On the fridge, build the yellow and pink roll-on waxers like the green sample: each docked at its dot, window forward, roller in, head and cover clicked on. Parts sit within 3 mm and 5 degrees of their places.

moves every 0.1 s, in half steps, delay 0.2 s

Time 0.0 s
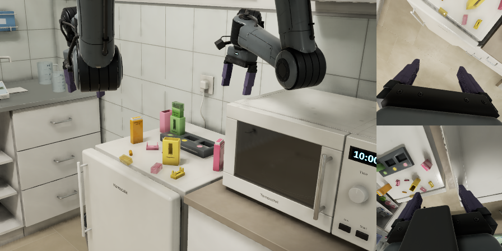C518 R539575568488599502557509418094e566541485 L424574544503599515591503459094e453538454

hold
B500501498
B502503494
B503505488
B505508482
B507510476
B508513470
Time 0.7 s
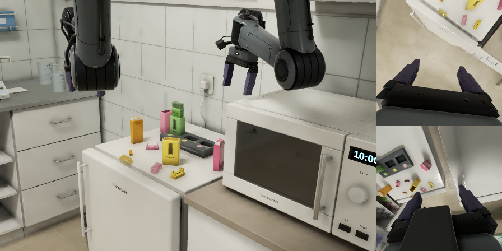C518 R541575567488599502554509416094e564541482 L425574546504599515590503456094e451538455

B510515464
B511518459
B513520454
B515522449
B516523445
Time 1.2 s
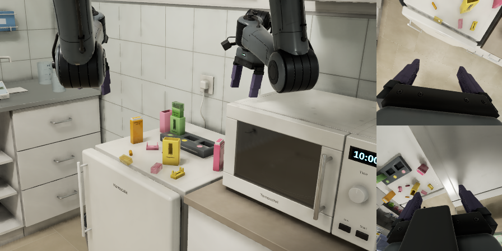C518 R546575560488599504541509409094e557541473 L429574556506599514582503443094e441538462

B517525440
B518527436
B519529432
B521530429
B522531426
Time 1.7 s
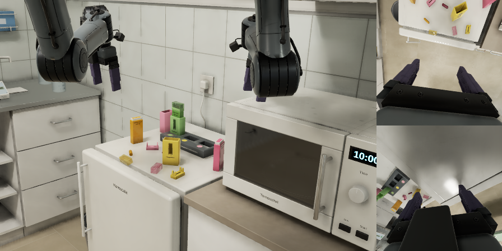C518 R552575548490599507519509402094e542541460 L437574572509599512567503425094e427538477

B523532423
B523533420
B524534419
B524534418
B525534417
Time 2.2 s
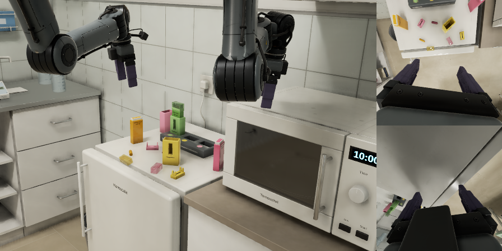C518 R556575530492599510489509401094e521541450 L453574587512599509542503409094e416538500

B525535416
B524535416
B524534417
B524534418
B524534419
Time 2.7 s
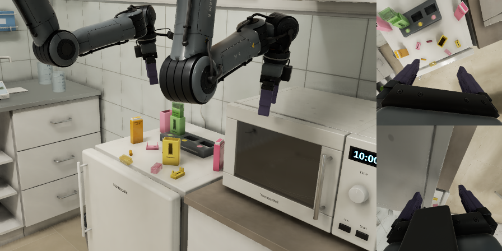C518 R554575511495599512458509410094e495541446 L475574598514599504510503401094e411538527

B524534420
B523532422
B522531425
B521530428
B520529431
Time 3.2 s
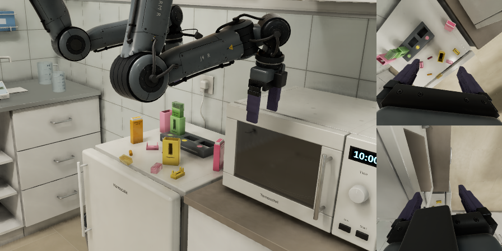C518 R547575495499599512433509426094e471541451 L497574601515599500480503402094e416538553

B518527435
B517526439
B516524443
B515522448
B513520453
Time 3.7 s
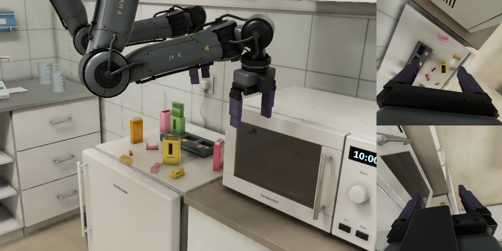C518 R537575484502599512417509445094e453541459 L515574599514599497457503410094e424538572

B512518458
B510516463
B509510468
B508504474
B507501480
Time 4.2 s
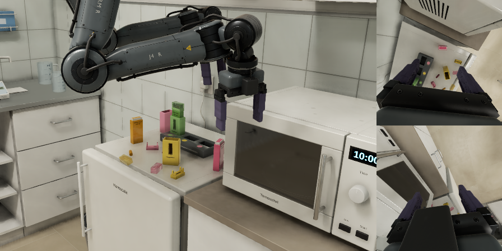C518 R530575478504599512409509459094e443541466 L527574595514599494443503418094e433538583

B505501486
B503500493
hold
hold
hold
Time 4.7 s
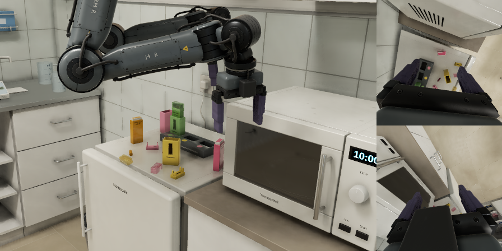C518 R530575474505599511408509463094e443541467 L532574591514599494440503420094e437538584

hold
hold
R500502500 L500502500
R500514500e500514500 L500514500e500514500
R500530500e500532500 L500530500e500530500
R500542500e500542502 L498544500e500542500
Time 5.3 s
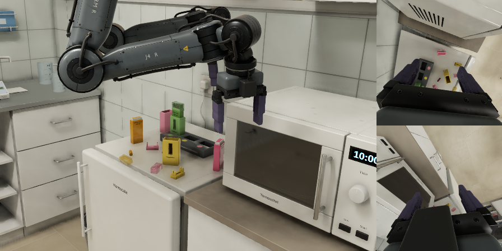C518 R530575474505599511408509463094e443542467 L532575591514599494440503420094e437539583

R500550500e499542504 L500550500e500542498
R500550500e499540504 L500550500e500542498
R500544500e498540502 L500544500e500540498
R500538500e500540500 L500538500e500540500
R500534500e501540496 L500532500e500540502
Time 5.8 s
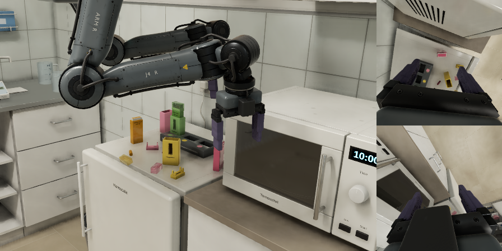C518 R530588474505599511408509463094e442553468 L532587591514599493440503420094e437550583

R500522500e502536491 L500520500e503536504
hold
R500500500
hold
hold
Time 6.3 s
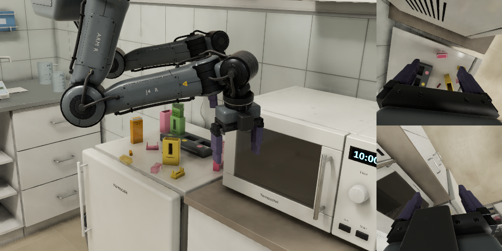C518 R530594474505599511408509463094e443560467 L532593591514599494440503420094e437557584

L500502500
L497502507502510502494
L488502521509530502500
L477504539516550501483
L469506553522570500500
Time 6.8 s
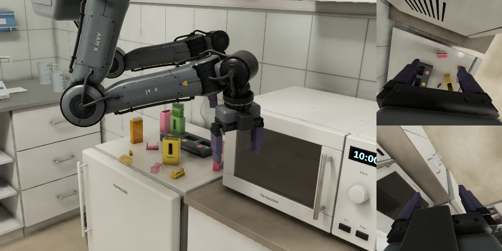C518 R530594474505599511408509463094e443560467 L531593593513599494435504424094e437557585

L466506559524582497472
L469506561525586493500
L467508561523588494492
L465506560520588500500
L465506560521588504500
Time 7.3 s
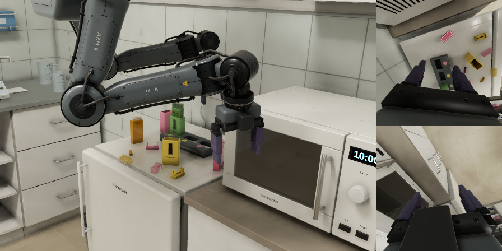C518 R530594474505599511408509463094e443560467 L523595608517598506402517489062e425561590

L465506562524588508500
L465506562526586507500
L467504561525586505500
L465506560523588506500
L465506560522588510500
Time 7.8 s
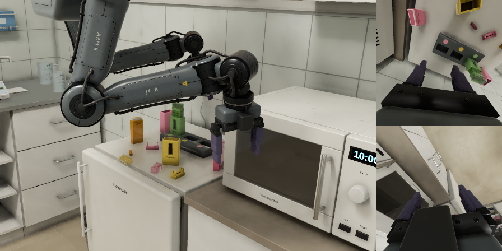C518 R530594474505599511408509463094e443560467 L514596625521597513427507568062e418562591

L465506560523586514500
L465506562527586515500
L465506562529586513500
L465506562529586511500e487496539
L467506561527586511500e491492547
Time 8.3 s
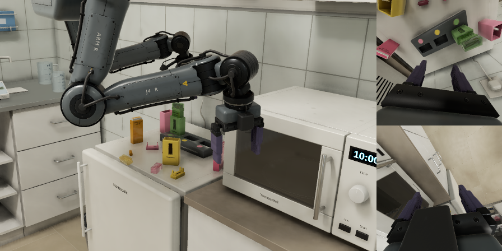C518 R530594474505599511408509463094e443560467 L504598642523596517503481598062e416562594

L465504560523584516500
L462506558522584520500e497492535
L465506560526584519500e471488552
L465506562530584517500e438478583
L463506562531584514500e417466599
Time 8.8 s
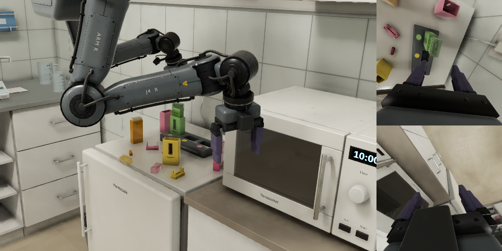C518 R530594474505599511408509463094e443560467 L495600659526594520575467557062e413560607

L465506560529584515500e422456594
L466506557526584521500e442448588
L465506560527584523500e449440583
L465504562528582521500
L466518555530574517500
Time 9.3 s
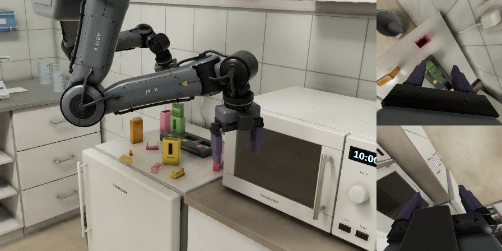C518 R530594474505599511408509463094e443560467 L485601675528593525594478475062e394547633

L476550543526560509500
L485572527517542505500
L492574512509520502500
L499564504504506499500
L502548498
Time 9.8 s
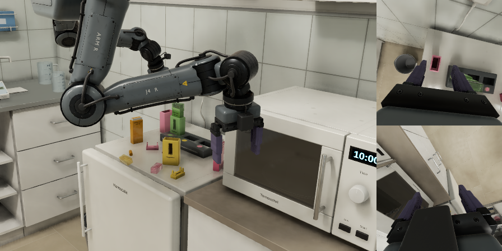C518 R530594474505599511408508463094e443560467 L479613688532590528567500426062e385539641

L502530498
hold
L500502500
hold
hold
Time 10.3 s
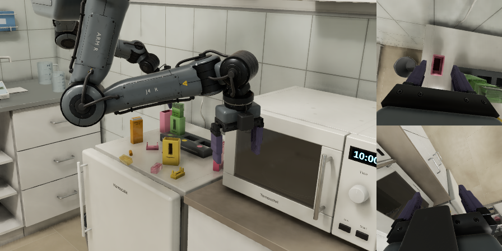C518 R530594474505599511408509463094e443560467 L479622688533590529566500425062e386540639

hold
L503514506500498500495e511510492
L506528511500496500486
L506536509500496500500
L503536506502496500481
L500532502
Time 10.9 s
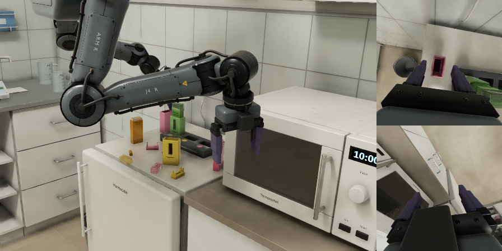C518 R530594474505599511408509463094e443560467 L480626689532590529568500426062e390542638

L500522500500500500500
L500510500
hold
hold
L498500500500500500487
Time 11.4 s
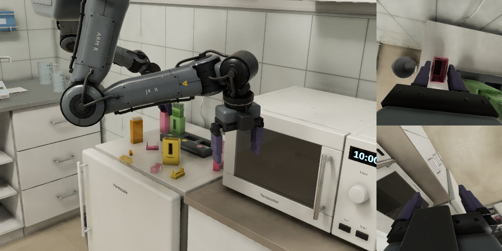C518 R530594474505599511408509463094e443560467 L480632690532590530568500427043e392543637

hold
L500500500
hold
hold
hold
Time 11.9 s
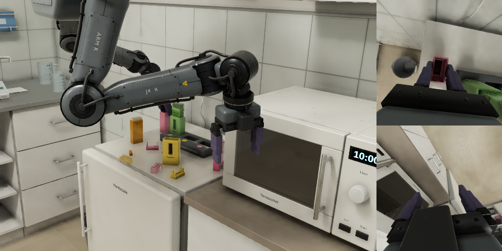C518 R530594474505599511408509463094e443560467 L480632690532590530568500427036e392543637

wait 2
Le502510489
Le503522475
Le505528464
Le511530459
Le513530459
Le515528459
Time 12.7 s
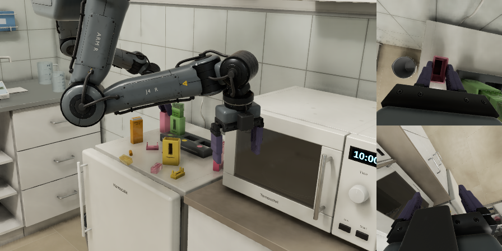C518 R530594474505599511408509463094e443560467 L480632690532590530568500427036e393549630

Le518526458
L500496500e516520466
L500474500e499508486
L500444502e489500498
L500418502e489500498
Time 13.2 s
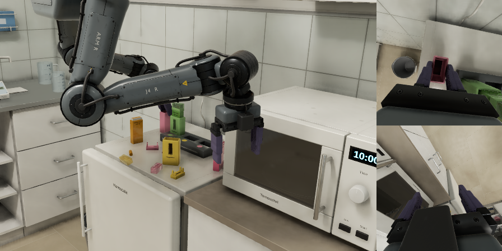C518 R530594474505599511408509463094e443560467 L480631689532590530568500427036e395554621

L502402500e497502496
L502394500e513506495
L502392502e531508494
L504392501e553508492
L507396495498496500500e585510478
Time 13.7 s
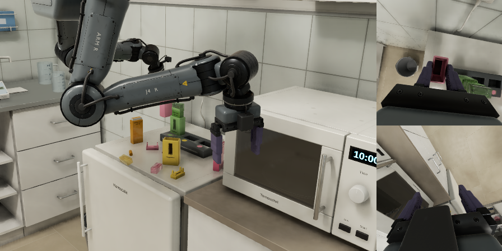C518 R530594474505599511408509463094e443560467 L479607690532590530568500427036e396556619

L518410478500482500500e604514458
L533432461500466500500e591516442
L546466442500454500500
L554492431500446500500
L552508429500444500500
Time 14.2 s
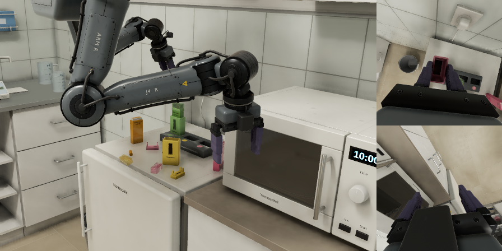C518 R530594474505599511408509463094e443560467 L484583684527590535580500441036e415559609

L553510427500444498500
L553508425500444500500
L553506425500444500500
L553506427500444498500
L553508425500444498500
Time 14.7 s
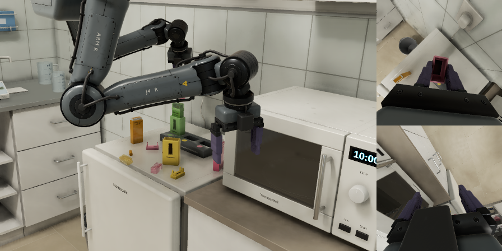C518 R530594474505599511408508463094e443560467 L498585663504590544600500490036e417556615

L553508423500444500500
L553506425500446500500
L547506434500452500500
L540508442500458500500
L537520446498462498500e549480489
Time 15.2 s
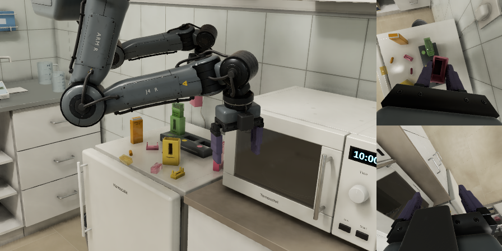C518 R530594474505599511408509463094e443560467 L512587642481590541591500542036e436552612

L533550451500466498500e541482490
L525580463500474500500
L514598479500486500500
L505596493
L500584500500500498500
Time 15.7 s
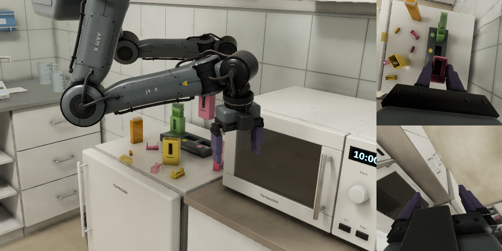C518 R530594474505599511408509463094e443560467 L520601629469589532573500568036e447547607

L500568500
L500548500
L500528500
L502512500
hold
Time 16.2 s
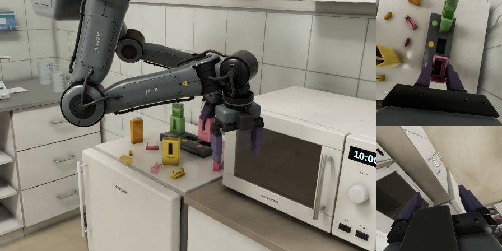C518 R530594474505599511408509463094e443560467 L520620629470590532572500569036e451546605

hold
hold
L498500502
hold
L500500500
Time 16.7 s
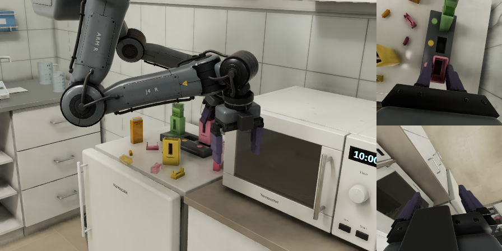C518 R530594474505599511408509463094e443560467 L521621629470590532572500569036e451545605

hold
L502500500
L502504502
L503510504
L502516502
L502522500
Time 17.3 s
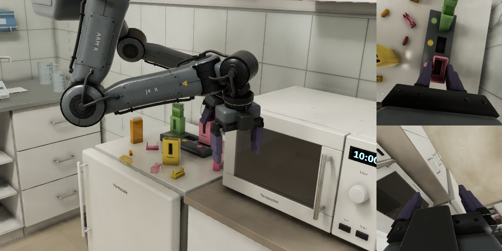C518 R530594474505599511408509463094e443560467 L521623630470590532572500569036e452545605

L502524500
L500522500
L500518500
L500512500
hold
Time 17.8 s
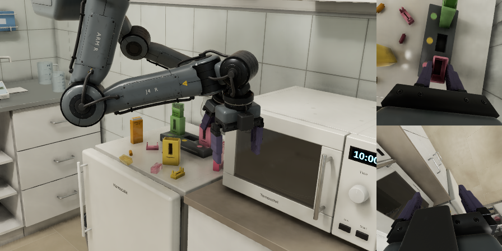C518 R530594474505599511408509463094e443560467 L521629630470590532572500569036e455543604

L500502500
hold
hold
L500504500500498500510
L500504500500498500507
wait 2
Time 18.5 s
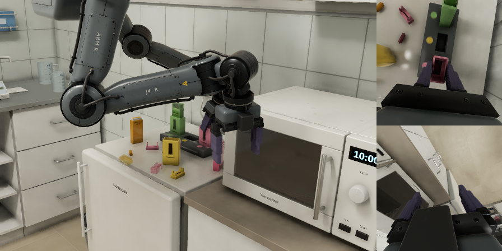C518 R530594474505599511408509463094e443560467 L521629630469590532572500569036e457541603

hold
hold
hold
hold
L505474495502502500500
L510454488502508500503
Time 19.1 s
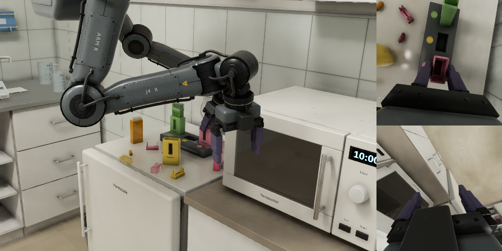C518 R530594474505599511408509463094e443560467 L521630630469590532572500569043e457542603

L511460484502528502500
L506480480503546504506
L506490478505554503500
L504496479505556503508
L506496480505558503500
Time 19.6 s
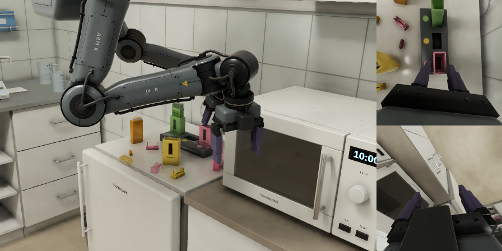C518 R530594474505599511408508463094e443560467 L523621625480588542590499544049e448547606

L508496478507556503503
L508496478506556501500
L510496478504556499503
L508496478504556499500
L510496476506556499500
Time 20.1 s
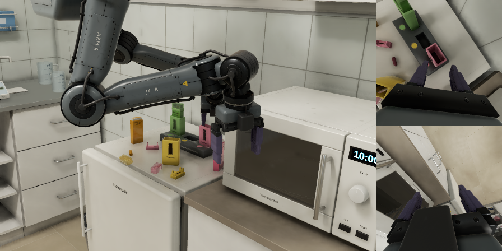C518 R530594474505599511408508463094e443560467 L525620619505585552600500491057e440548615

L509496474506556499500
L509496474504556497505
L509496474504556497500e490470553
L509496472506556497500e496464552
L509496470503556495500
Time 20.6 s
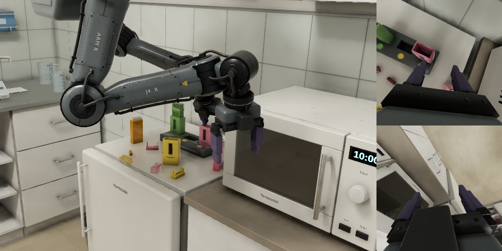C518 R530594474505599511408509463094e443560467 L528619611534582546580500440062e437542628

L509496470503556495505
L507496472503556495500
L506496468501558496500
L506494468501558494500
L506494466501556494505
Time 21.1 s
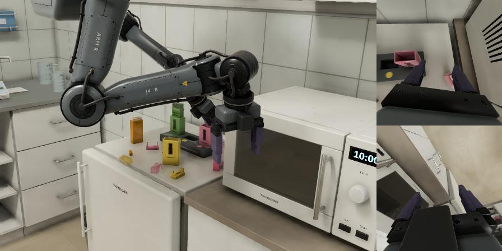C518 R530594474505599511408509463094e443560467 L529618603557579523538500407067e440529641

L504496467499556494500
L504496467499558494503
L502494467499556494500
L502496467499554494500
L501502471499548494500
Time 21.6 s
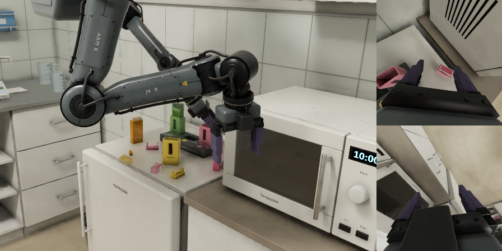C518 R530594474505599511408509463094e443560467 L530617593565575490484500401075e441520647

L500506478497538496500
L499518486498522498500
L501526494
L500520498500502500500
hold
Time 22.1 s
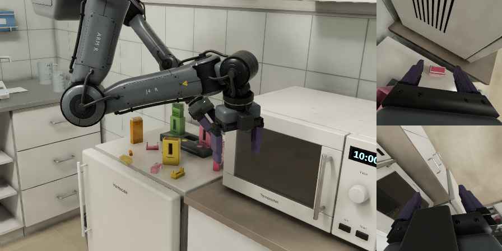C518 R530594474505599511408509463094e443560467 L530620588561573470457500410075e443519646

hold
hold
hold
L506514499500496500497
L512528498500494500487
L511536496500496500500
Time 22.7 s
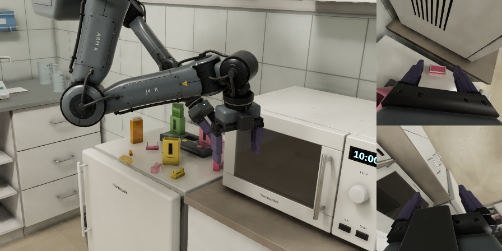C518 R530594474505599511408509463094e443560467 L530621589561573470457500410075e444520645

L508536500500496500488
L502530502
L500522500
L500512500
hold
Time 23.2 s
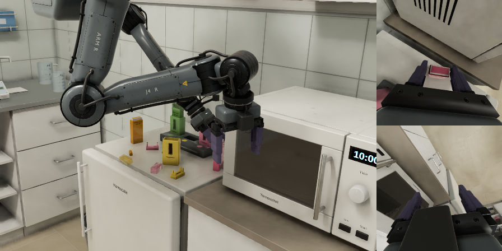C518 R530594474505599511408509463094e443560467 L532630588562573473460500408057e445526639

hold
L498500500500500500487
hold
hold
hold
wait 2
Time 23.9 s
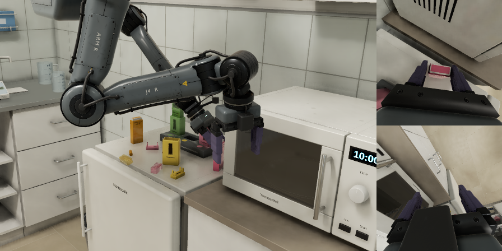C518 R530594474505599511408509463094e443560467 L532631588562573472460500408056e445527639

hold
hold
L500478500
L501452504500496500500
L500430520500486500500
L495424536500472500500
